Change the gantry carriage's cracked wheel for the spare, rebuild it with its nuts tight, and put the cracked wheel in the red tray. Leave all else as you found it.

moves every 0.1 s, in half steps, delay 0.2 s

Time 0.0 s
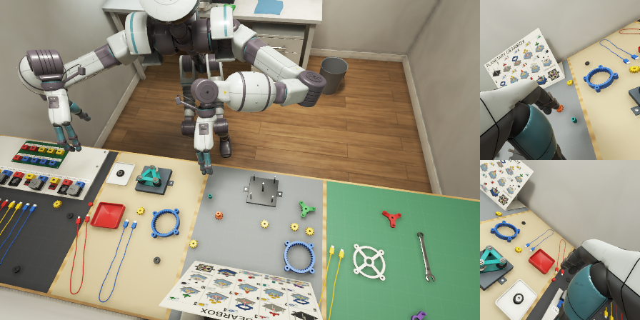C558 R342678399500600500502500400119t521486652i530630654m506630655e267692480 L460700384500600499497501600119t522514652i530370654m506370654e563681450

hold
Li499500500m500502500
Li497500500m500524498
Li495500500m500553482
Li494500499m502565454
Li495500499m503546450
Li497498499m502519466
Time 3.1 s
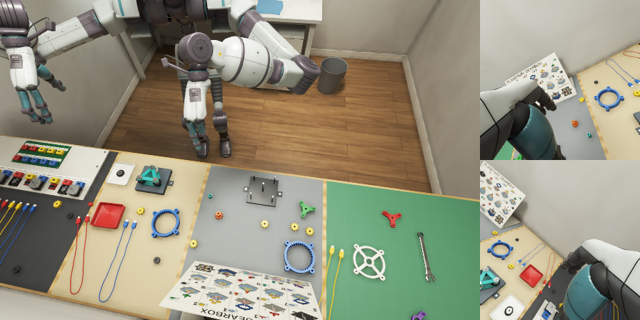C558 R342638399500600499502499400119t521486652i530630654m506630655e268652483 L460659385501600499497501600085t522514652i522370653m508445593e552662450

R500456500e500450510 L500458500e489470509
R500460500e499450514 L499460498e489470512
R500472500e498450520 L499470498e490474516
R499484498e497464515 L500484500e490490513
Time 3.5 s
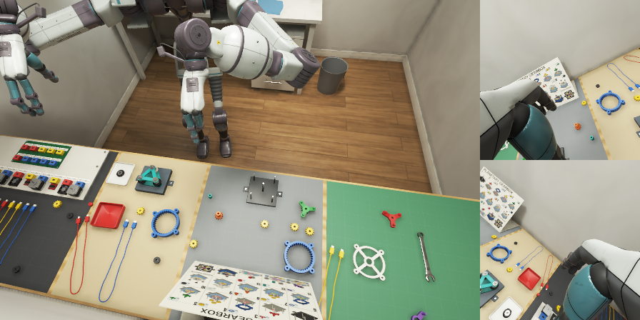C558 R342628399500600499502499400119t521486652i530630654m506630655e268641484 L460650385501600499497501600085t522514652i522370653m508445593e550655452

R500496497502500499500e499482508 L500498500501500502500e489508506
R500504497503500500500 L500508500e490518500
L500500497500500500500
R500496500
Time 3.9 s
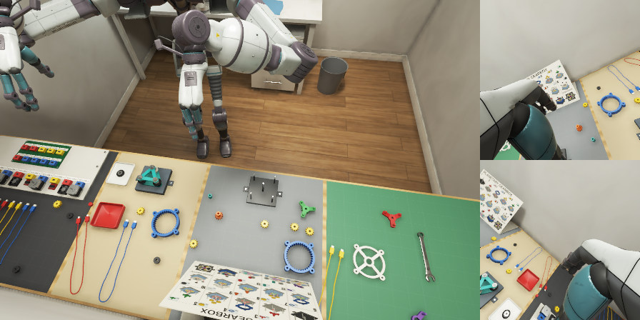C558 R342625399500600499502499400119t521486652i530630654m506630655e268634488 L460647385500600499497501600085t522514652i522370653m508445593e548653454

hold
hold
L516502500500496500500t500497501i500504501e520484509
L541512500500490500500t500493502i500507502e545472528
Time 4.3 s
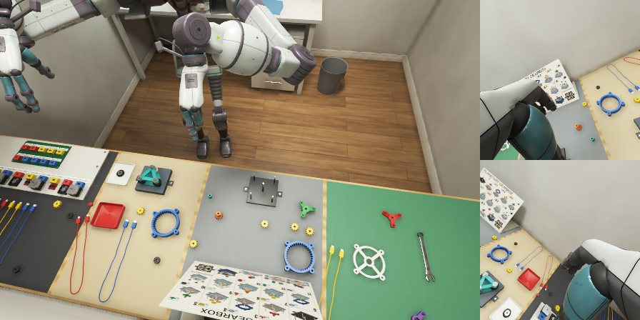C558 R342625399500600500503500400119t521486652i530630654m506630655e268634487 L460647384500600499497501600085t522514652i522370653m508445593e547654454

L574522502500482500500t500490501i500509501e562482545
L597530506500476500500t500489501i500510501e564500556
L607538508500474500500t500490500i500510500e563512565
L609534504499474498500t499490500i499509500e561506566
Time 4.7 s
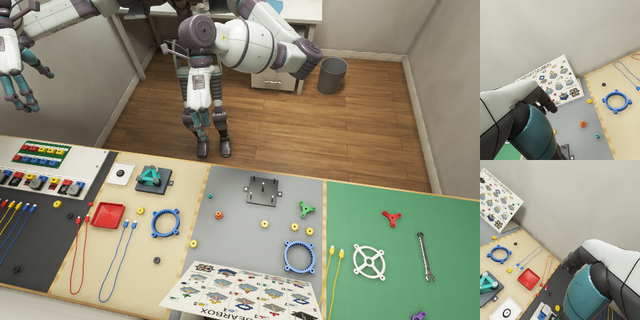C558 R342625399500600500502500400119t521486652i530630654m506630655e268633487 L468649384501600499490501600075t522507654i522378655m508445593e555651459

L609536504499472498500t499491500i499510500
L609538504500472500500t500491499i500510496
L609536504500472500500t500492495i501510490
L611538503499474498500t501491489i502509485
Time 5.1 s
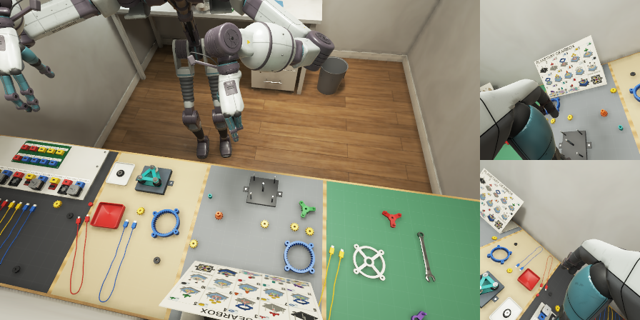C558 R342625399500600500503500400119t521486652i530630654m506630655e268634487 L490657385501600499472501596055t521494654i521391655m508445593e568653472

L612538505499474498500t502491485i503509485e543494566
L610538506499472498500t502494487i502509491e542488564
L609536504500472497500t502493490i502509496e538488559
L609538504500474497500t501492495e533490556
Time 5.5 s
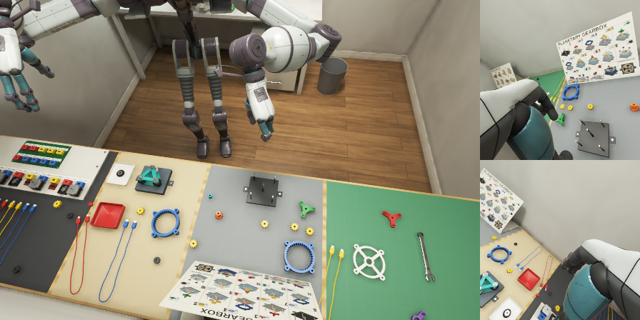C558 R342625399500600500503500400119t521486652i530630654m506630655e268634487 L513665386500600499454501589035t523481643i524406639m508445593e577653486

L609536504500472500500t500490498i501505500e528490554
L609536504500472500500t500492499i501505500e526490551
L609536504499472498500i500504500e522488546
L609538504499474498500t500499500
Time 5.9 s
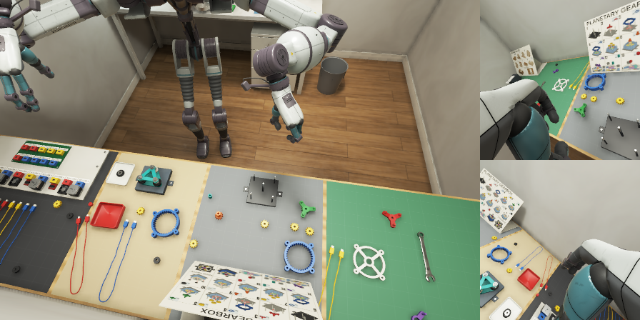C558 R342625399500600500502500400119t521486652i530630654m506630655e268634487 L533672387501600499439501580022t524473634i526415635m508445593e585651498

L609536504499474498500t500499500
L610540506500472497500t500498500
L609538504500472497500t500500499i500502499m500500499
L609538504499472498500t500497498i501505498m500500496
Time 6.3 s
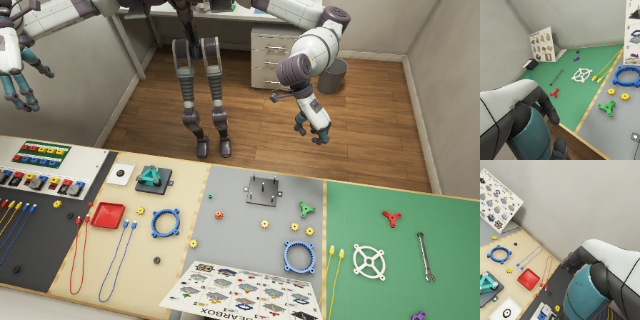C558 R342624399500600500502500400119t521486652i530630654m506630655e268633487 L558681388501600499423501564014t524466633i526419635m508445593e589649507

L609536504499474498500t500501500i500501500m500501500
L609538504499474498500t500497500i500501500m500501500
L609538504500472497500t500500501i500497501m500500502
L609538504500472497500i500498501
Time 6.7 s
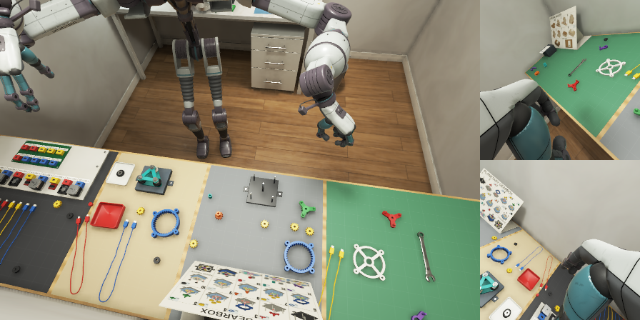C558 R342624399500600500502500400119t521486652i530630654m506630655e268633487 L581689388501600500412502548010t524464632i526422634m508446591e590648512

L609538501499472498500
L611538503499474498500
L609538504500474497500
L609538504499474496500e492508481
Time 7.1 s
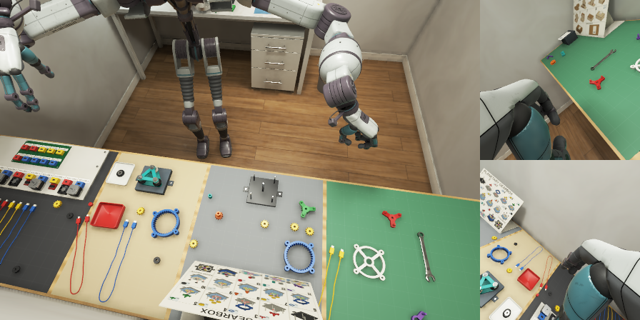C558 R342624399500600500502500400119t521486652i530630654m506630655e268633487 L604696389502600500405502530011t524464633i526420635m508446593e590650513

L606538504497472497500
L608538503500472497500
L597534502500476497500
L578528501500480497500
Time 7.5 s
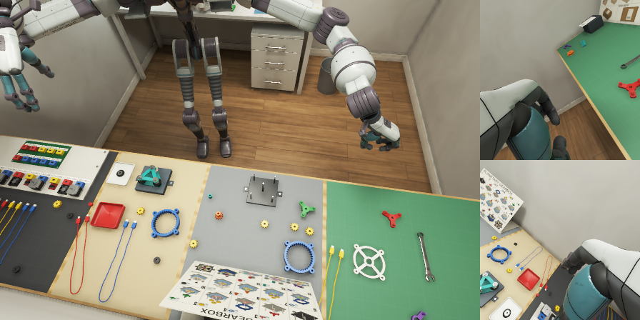C558 R342624399500600500502500400119t521486652i530630654m506630655e268633487 L627704390502600500401502511011t524464633i526420635m508446593e588652509

L551516500497488497500
hold
L502500499
L497500500500500497500
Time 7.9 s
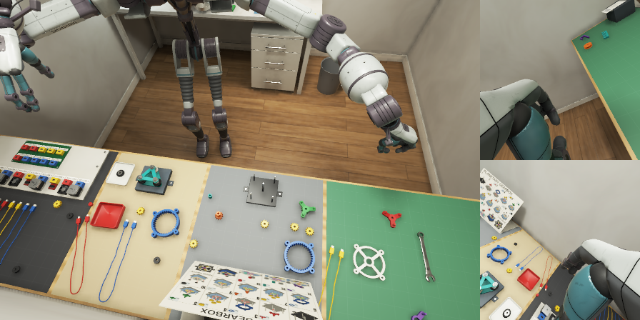C558 R342624399500600500502500400119t521486652i530630654m506630655e268633487 L643710391502600501400502497011t524464633i526420635m508446593e585655502

hold
hold
B501501499
B504505497
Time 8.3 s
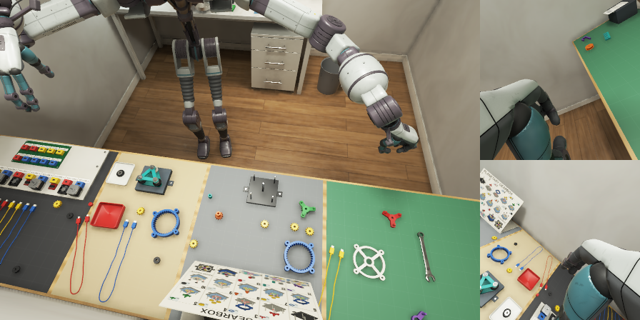C558 R342624399500600500502500400119t521486652i530630654m506630655e268633487 L644710391503600501400503497011t524464633i526420635m508446593e585655502

B508510495
B513516492
L505506496 B518520490
B522525487
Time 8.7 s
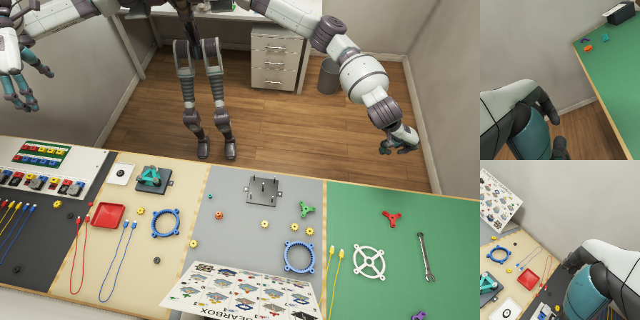C558 R342624399500600500502500400119t521486652i530630654m506630655e269633487 L644709388504600500400504497011t524464633i526420635m508446593e586655499

B524529485
B527532483
B529534482
B531536481
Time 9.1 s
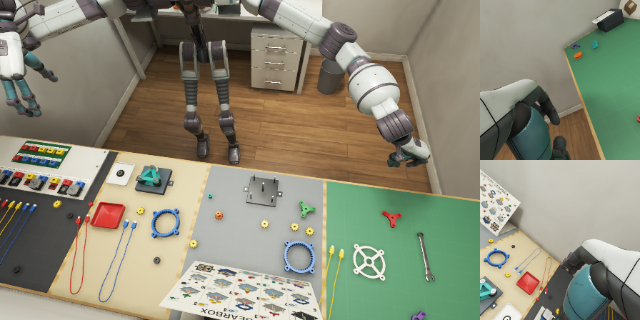C558 R347625393500600500498500400119t521486652i530630654m506630655e277633485 L648710372503600500400503501011t524464633i526420635m508446593e594655486

B533538480
B534539479
B534539480
B532537480
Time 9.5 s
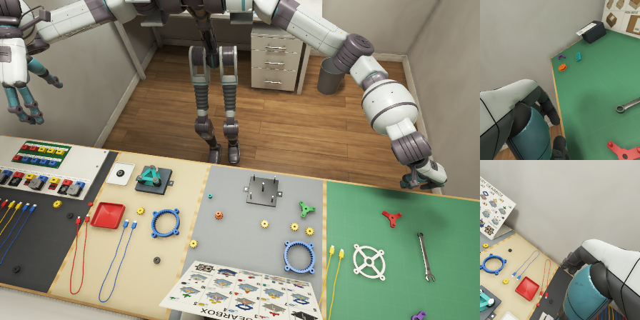C558 R353624386500600500493500400119t521486652i530630654m506630655e288633480 L653710348503600500400503506011t524464633i526420635m508446593e605655464

B531536481
B529534482
B527531483
B524528485
